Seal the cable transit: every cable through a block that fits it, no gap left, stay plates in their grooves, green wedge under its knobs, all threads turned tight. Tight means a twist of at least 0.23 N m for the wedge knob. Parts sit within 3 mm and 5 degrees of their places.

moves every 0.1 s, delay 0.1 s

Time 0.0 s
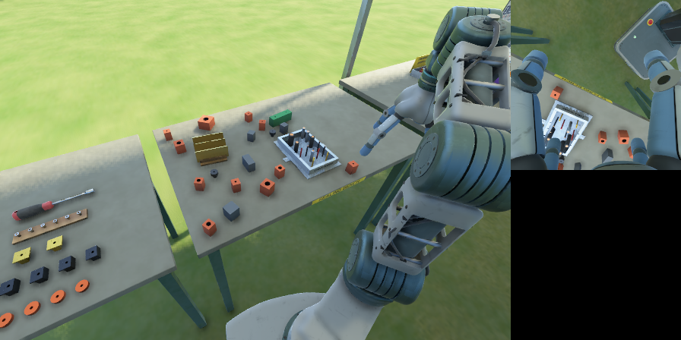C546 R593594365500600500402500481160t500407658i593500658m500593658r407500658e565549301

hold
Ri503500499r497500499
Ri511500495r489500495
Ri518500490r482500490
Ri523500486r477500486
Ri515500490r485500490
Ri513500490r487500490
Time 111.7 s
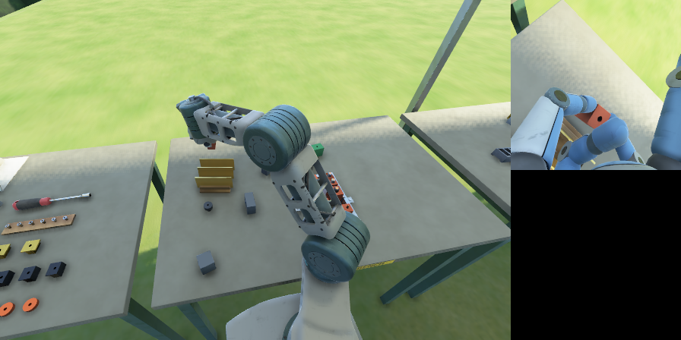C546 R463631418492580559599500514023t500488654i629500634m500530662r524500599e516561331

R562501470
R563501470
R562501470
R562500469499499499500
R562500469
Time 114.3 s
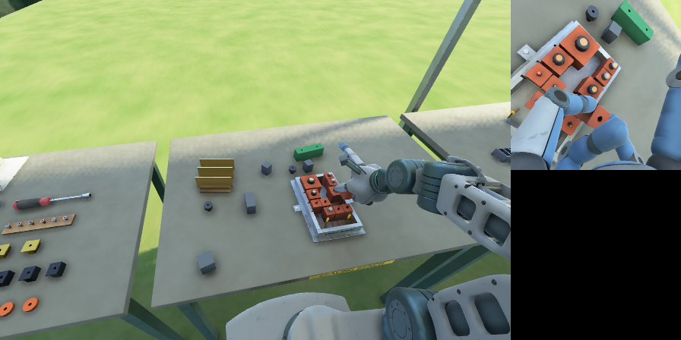C546 R570635365493581558599498514023t500488654i629500634m500530662r524500599e575549263

R497499500500502499500
hold
hold
hold
R500500501
R500501502499500499500
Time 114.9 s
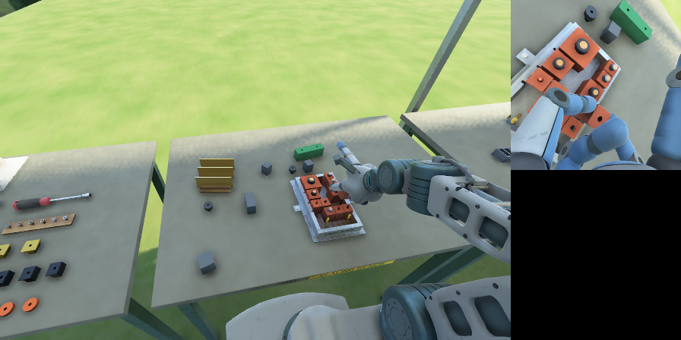C546 R569635365495581559599497513023t500488654i629500634m500530662r524500599e576549263

R500502502498500499500
R500504501
R501505500
R500506500
R500506500
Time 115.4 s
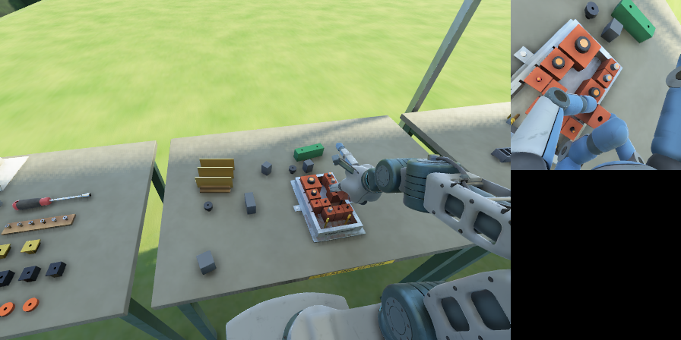C546 R570636366496582558599496513023t500488654i629500634m500530662r524500599e576549265

R500508499
R500499499
R499494501
hold
hold
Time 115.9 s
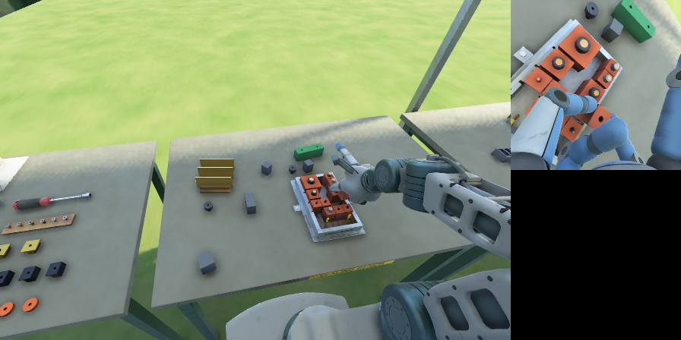C546 R570636366496582557599496513023t500488654i629500634m500531662r524500599e576549265

hold
hold
R501497498
R501495498
hold
hold
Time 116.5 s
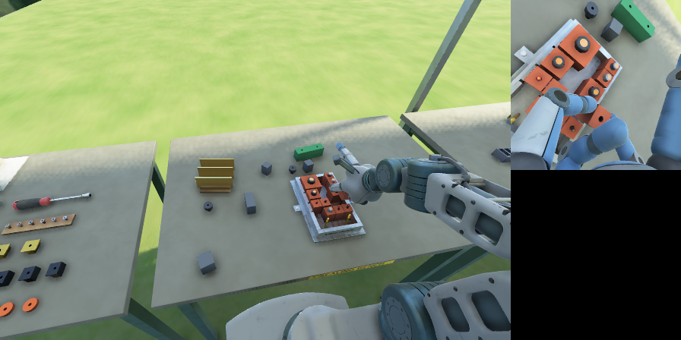C546 R570635365496582557599496513023t500488654i629500634m500531662r524500599e576549264

hold
R500500499501502499500
R499501499503505498500
R499502500504506498500
R500504500
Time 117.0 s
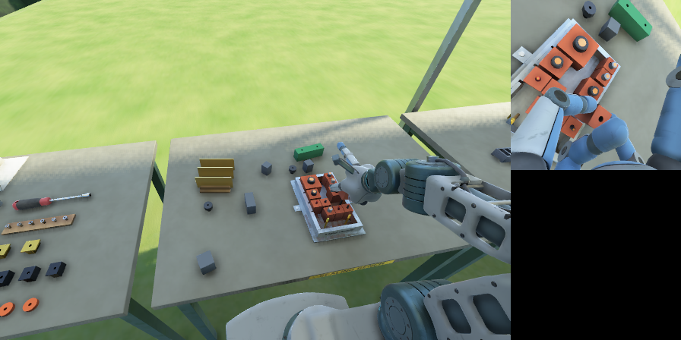C546 R570635365500580559600494508023t500488654i629500634m500531662r524500599e577550263

R500505500
R500506500
R500506500e499497505
R500506500e499497506
R500506500e499498505
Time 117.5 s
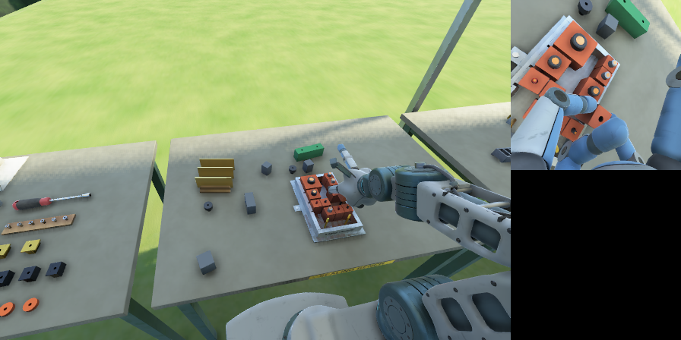C546 R570639365501580560600494506023t500488654i629500634m500531662r524500599e576549265

R499506500e498500503
R499505500e498500502
R500505500e498500503
R500507499e498500504
R500507500e498500504
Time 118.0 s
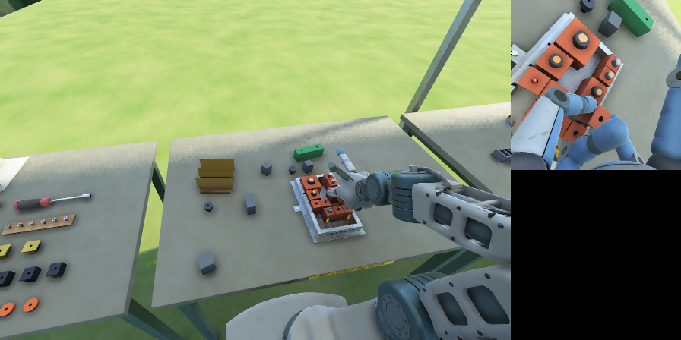C546 R570641365501580561600494506023t500488654i629500634m500530662r524500599e576549266

R501507500e497500504
R501507500e497499504
R501508500e497498506
R501507500e497499506
R501507500e497499505
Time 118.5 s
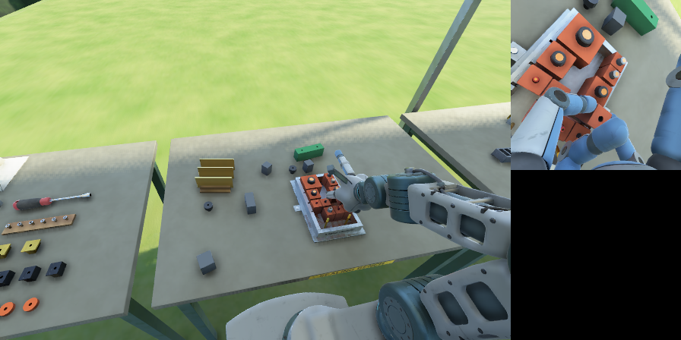C546 R570644365501580561600493506023t500488654i629500634m500530662r524500599e576549269

R501507500e497500504
Re497500502
hold
hold
Rt500489500m500509500
Rt500491498m500507500
